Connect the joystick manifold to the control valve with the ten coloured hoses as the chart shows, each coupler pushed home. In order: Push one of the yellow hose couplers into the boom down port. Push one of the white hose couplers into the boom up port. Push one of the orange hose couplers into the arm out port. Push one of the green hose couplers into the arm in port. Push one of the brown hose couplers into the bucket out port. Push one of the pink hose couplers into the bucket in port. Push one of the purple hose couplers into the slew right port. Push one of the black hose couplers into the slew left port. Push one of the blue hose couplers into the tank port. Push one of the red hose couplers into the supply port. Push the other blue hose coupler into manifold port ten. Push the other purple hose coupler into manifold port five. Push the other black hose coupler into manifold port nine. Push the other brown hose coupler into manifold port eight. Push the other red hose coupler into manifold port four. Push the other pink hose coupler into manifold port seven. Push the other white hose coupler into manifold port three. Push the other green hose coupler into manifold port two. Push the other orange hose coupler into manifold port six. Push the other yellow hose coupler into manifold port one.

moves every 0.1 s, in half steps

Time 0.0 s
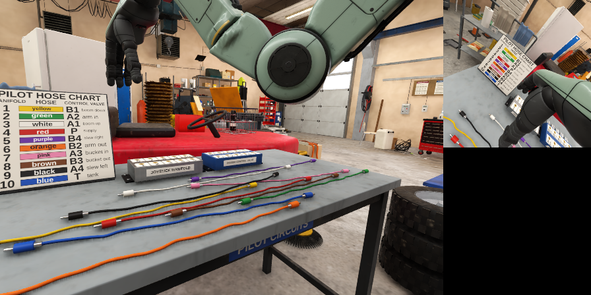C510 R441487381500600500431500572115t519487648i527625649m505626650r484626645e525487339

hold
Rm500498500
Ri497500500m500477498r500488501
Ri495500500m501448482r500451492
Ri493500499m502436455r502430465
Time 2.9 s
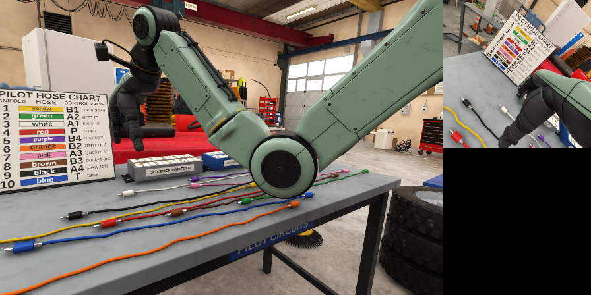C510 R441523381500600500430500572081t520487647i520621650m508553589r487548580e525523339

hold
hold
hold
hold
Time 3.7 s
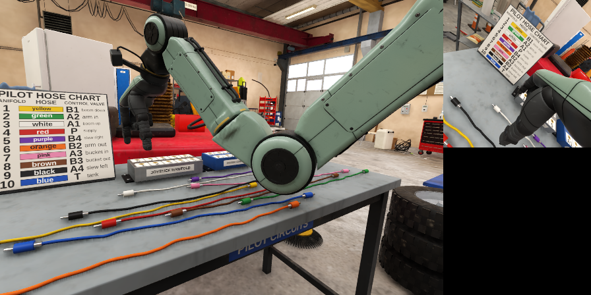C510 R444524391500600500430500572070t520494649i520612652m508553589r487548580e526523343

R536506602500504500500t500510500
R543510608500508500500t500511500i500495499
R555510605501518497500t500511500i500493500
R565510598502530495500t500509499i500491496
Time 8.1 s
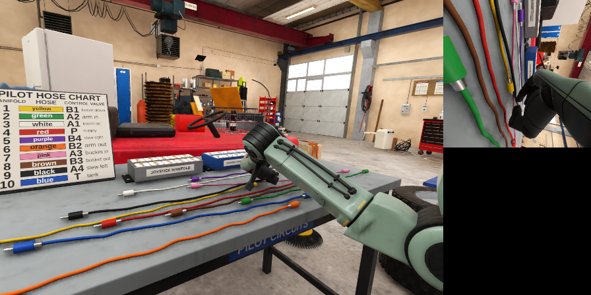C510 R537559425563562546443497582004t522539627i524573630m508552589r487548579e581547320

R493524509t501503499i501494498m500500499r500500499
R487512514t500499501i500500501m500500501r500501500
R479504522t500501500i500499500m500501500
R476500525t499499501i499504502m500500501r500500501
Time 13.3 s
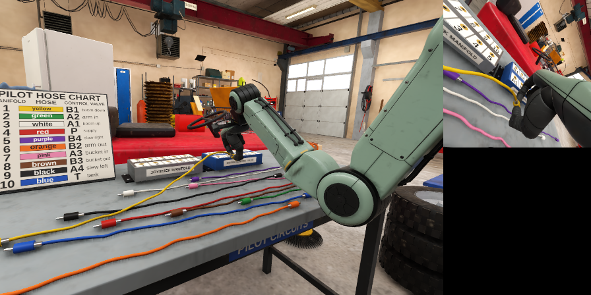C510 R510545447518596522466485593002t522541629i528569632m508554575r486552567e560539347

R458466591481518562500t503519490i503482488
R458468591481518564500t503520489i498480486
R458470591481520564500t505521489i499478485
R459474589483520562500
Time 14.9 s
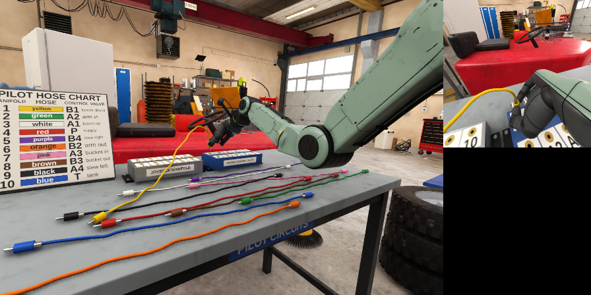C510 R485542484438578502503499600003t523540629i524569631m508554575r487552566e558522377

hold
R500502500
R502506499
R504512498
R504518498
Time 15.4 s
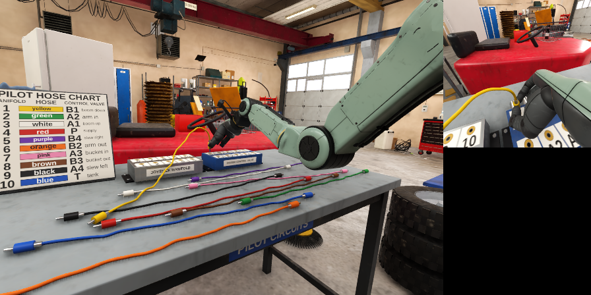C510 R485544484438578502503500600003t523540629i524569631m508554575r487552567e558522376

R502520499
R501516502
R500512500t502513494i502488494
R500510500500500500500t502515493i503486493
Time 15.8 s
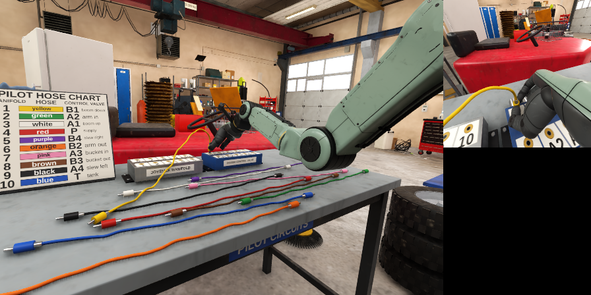C510 R485546484438578502503499600003t523540629i524569631m508554575r487552567e559523376

Rt502517491i503484491
Rt502519490i504482489
Rt502522489i502481488
Rt502524487i501479486
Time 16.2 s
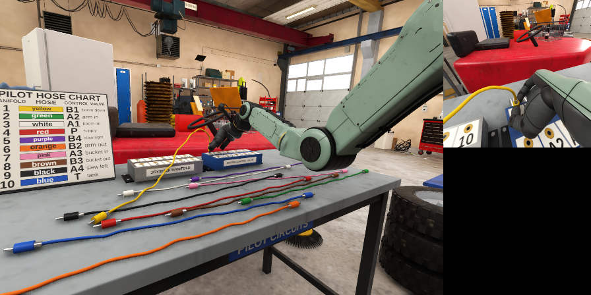C510 R485546484438578503503499600003t524539629i524568631m508554575r487552567e559523376

hold
Rt503525486
R500512500498500501500i504478485
R500518500496500500500
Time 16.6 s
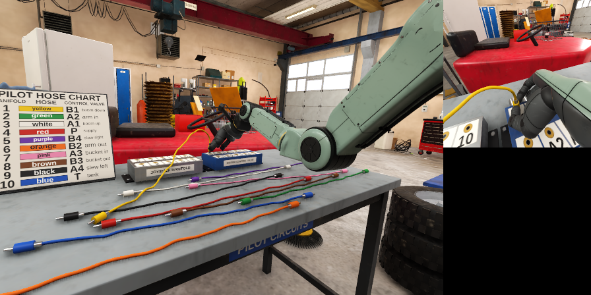C510 R485547484437578502503500600003t524540629i525568631m508554575r487552567e559523376

R500520500
R499520498
R499524498
R497526499
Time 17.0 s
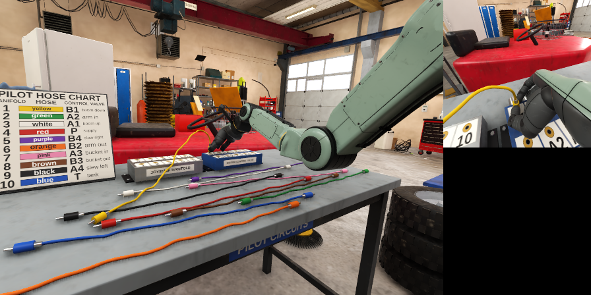C510 R486548484437578502503500600003t525539629i525568631m508554575r487552567e559523376

R497528499
R497530499
R497532499
R497528499
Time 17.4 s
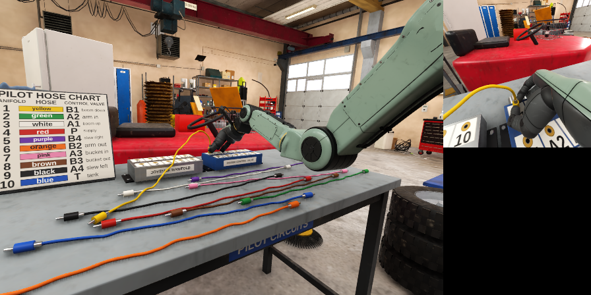C510 R486549484437578502503500600003t525539629i525568631m508554575r487552567e559523376

hold
hold
R497516499
R497508499
R498500501
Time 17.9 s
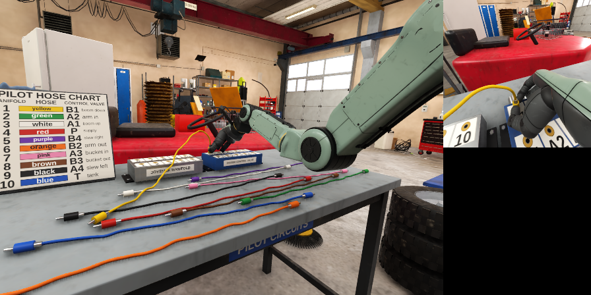C510 R486549484438578501503501600003t525539629i525568631m508554575r487552567e559523376

R498494501
R498492501
Rt501523487i504479486
Rt501524486i504478485
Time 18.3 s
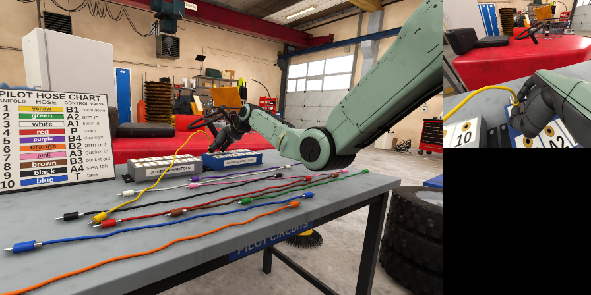C510 R486549484438578501503501600002t524540629i525568631m508554575r487552567e559523376

Rt502525485i505477484
Rt501519490i503482489
Rt501507497i501493497
Rt501500500i500501500
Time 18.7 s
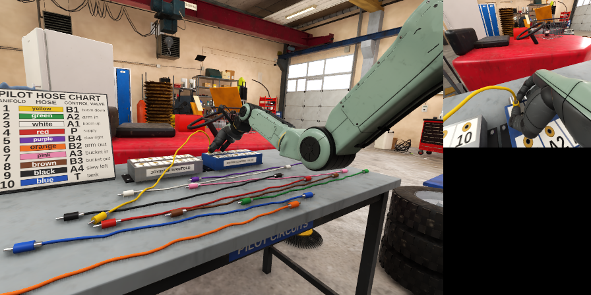C510 R485548484438578501503501600003t523539630i525568632m508554575r487552567e559523376

R500496500t501499500
Rt501499500
Rt501499499i500501499
Rt501497499i500503499
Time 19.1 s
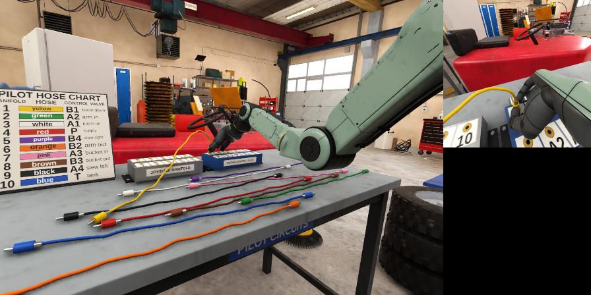C510 R485548484438578501503501600006t523537630i525570631m508554575r487552567e559522376

Rt500494500i499509499m500499504r500498504
Rt499494499i499508499m500498508r500498506
Rt499498500i499504500m500499510r500499506
Rt499502499m500499508r500499507
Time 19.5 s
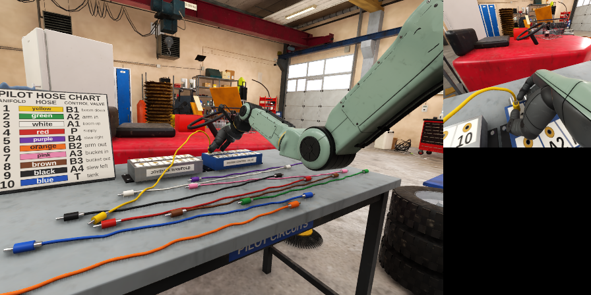C510 R485548484438578501503501600014t523532629i524578631m508552584r487550573e559522376

Rt499503500m500500506r500499506
Rr500498505
hold
Rm500501501
Rr500500501
hold
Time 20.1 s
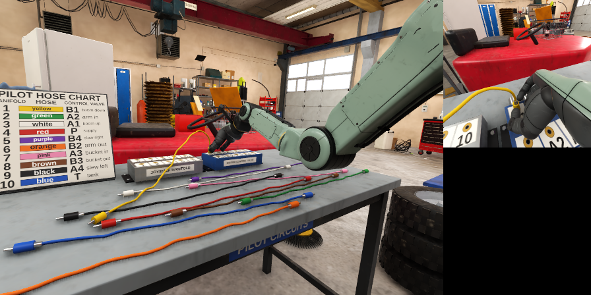C510 R485548484438578501503501600011t522535629i523578631m508553589r487548580e559522376

hold
R506496500
R517488499
R535476500501498497500
R550466501503496492500
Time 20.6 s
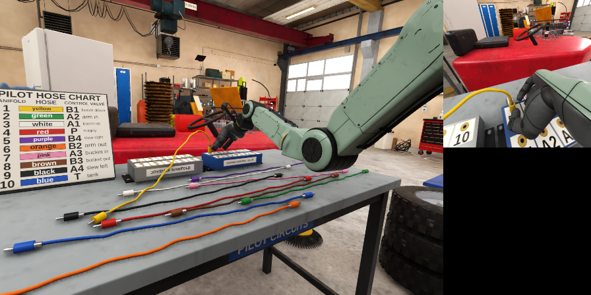C510 R490545484438579501502501600011t522535629i523578631m508553589r487548580e561523376

R572468502506492482500
R590476501509488470500
R603490502512484456500
R612502503516478445500
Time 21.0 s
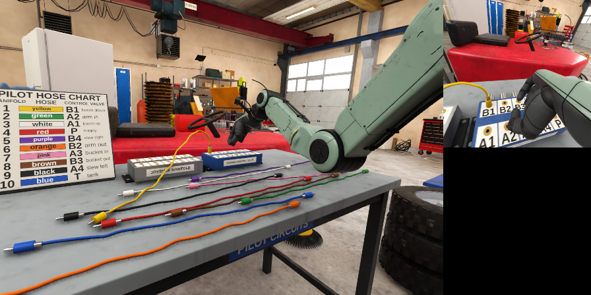C510 R509540484457590503494494600011t522535629i523578631m508553589r487548580e566524377

R616510503517476443500
R616512503517478443500
R616514501518478440500
R617514500518476440500
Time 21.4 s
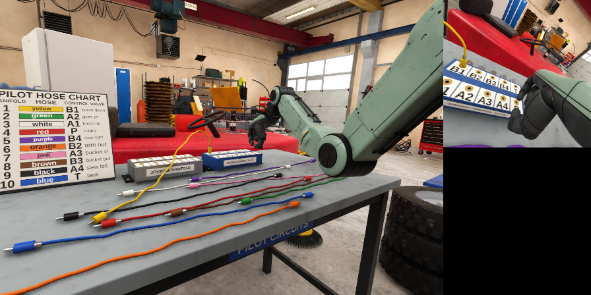C510 R537543485498599513472487595011t522535629i523578631m508553589r487548580e571527375

R616516501516476441500
R616516501516478441500
R607518501516480445500
R596516501515482453500
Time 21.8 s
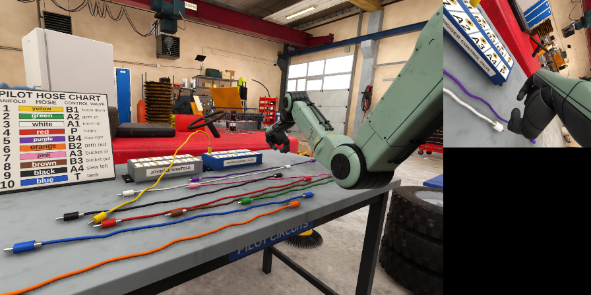C510 R564546486535589528451492587011t522535629i523578631m508553589r487548580e577532369

R572510500511488465500
R543508499508492477500
R520504500503496488500
hold
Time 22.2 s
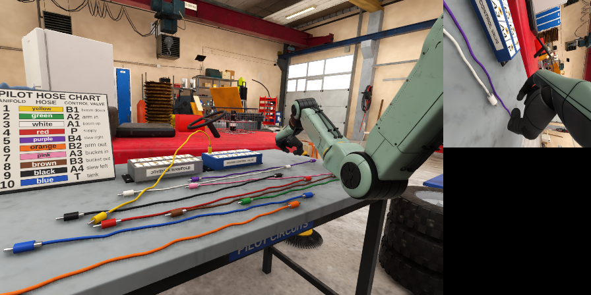C510 R576547486549579537444497583011t522535629i523578631m508553589r487548580e579534365

R500500500
hold
R499502498501500497500
R491516495507502491500
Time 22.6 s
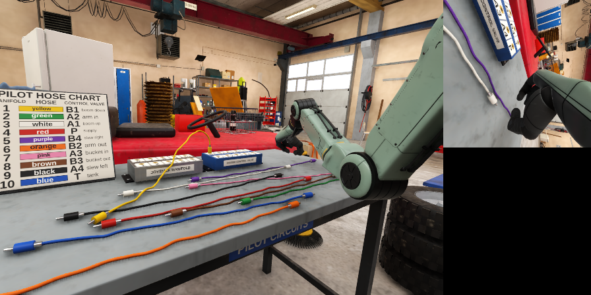C510 R576548486551578537444497583011t522535629i523578631m508553589r487548580e579535364

R485532489513502484500
R478548483516502476500
R477556481517504473500
R485550485512502482500
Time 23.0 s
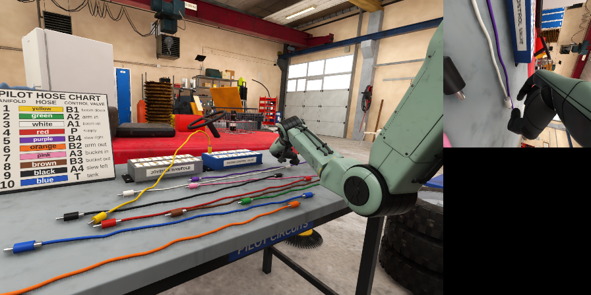C510 R572558483564564543446497584011t522535629i523578631m508553589r487548580e576539355

R495534489506500493500
R507518486
R512506482
R508504488
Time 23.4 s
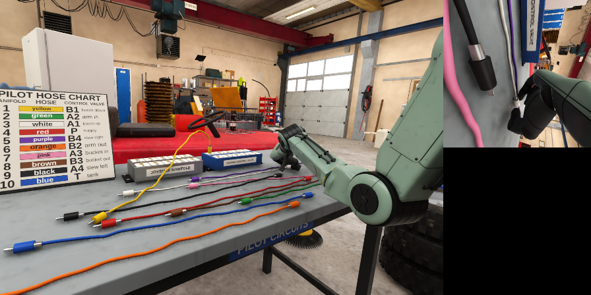C510 R573562480565562545446496584011t522535629i523578631m508553589r487548580e577541350

R501506497
R498508501499500498500
R498510501
hold
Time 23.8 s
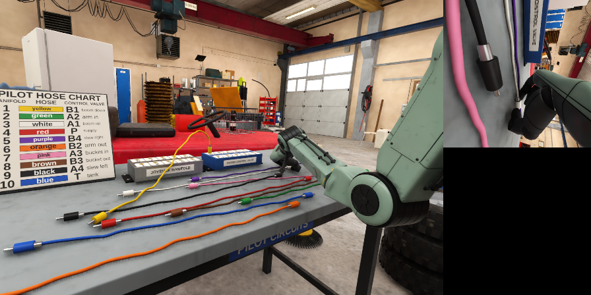C510 R573563480565562545445497584011t521535629i523577631m508553589r487548580e577541349

hold
R501506502500500500500i500500499
Rt501500500
R500504500
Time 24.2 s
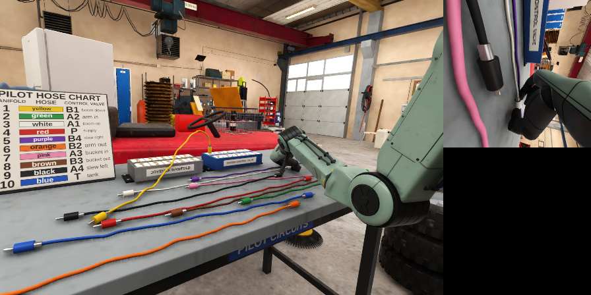C510 R573563480565561545445496584011t521535628i523577630m508553589r487548580e577541349

Rt502500500
Rt501503500i500497500
Rt501505501i500496501
hold
Rt501503500i501495500
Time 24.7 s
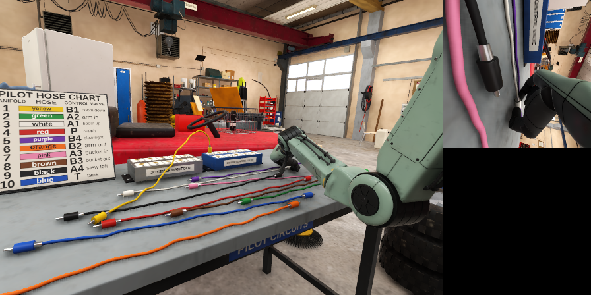C510 R573563480565561545445496584006t522539629i523575631m508553589r487548580e577541349

R502504499i501494500
hold
Rt500501500i500497499
Rt501506497i502491496m500500499r500500498
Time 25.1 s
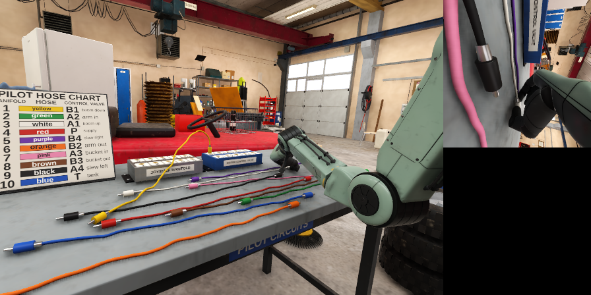C510 R573562480565561545445496584004t522540629i524572632m508553589r487548580e577541349

Rt502515493i504484491m500500496r500500496
Rt503521488i505478486
Rm500500496r500500496
Ri502478487m500500496r500500497
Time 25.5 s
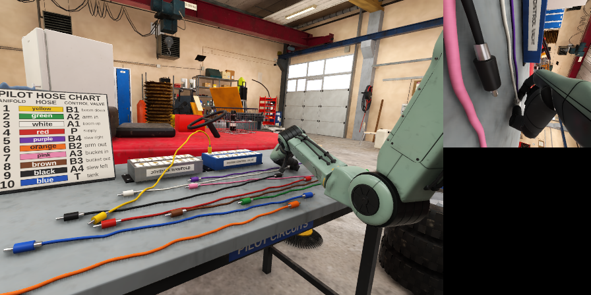C510 R573562480565562545446496584002t522541628i525570631m508553585r487549576e577541349

Rt503521488m500500496r500500497
Rt503522488m500500496r500501497
Ri505478486m500500496r500501497
hold
